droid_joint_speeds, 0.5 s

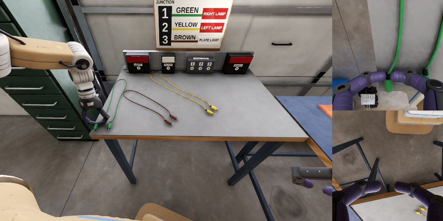R joints 131 37 -86 144 -83 30 109, 283 -221 181, 17 0 -99, 0 100 0, 20, tips 0 -18 130, 0 18 130. L joints 114 51 -137 81 -73 29 -134, 350 460 -1, -24 -9 -97, 35 -94 0, 5, tips 0 12 130, 0 -10 131. Torso joints 409. Base. Head 21 45. Camera 106 29 480, 66 25 -71, 36 -93 0

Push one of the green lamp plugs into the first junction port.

[0.00, 0.00, 0.00, 0.00, 0.00, 0.00, 0.00, 0.84, 0.000, 0.000, 0.000, 0.000, 0.000, 0.000, 0.02, 0.01, 0.00, 0.01, -0.02, 0.00, 0.00, 1.00, 0.000, -0.025, -0.018, 0.000, 0.039, -0.028, 0.000, 0.000, 0.000, 0.000, 0.00, 0.00]
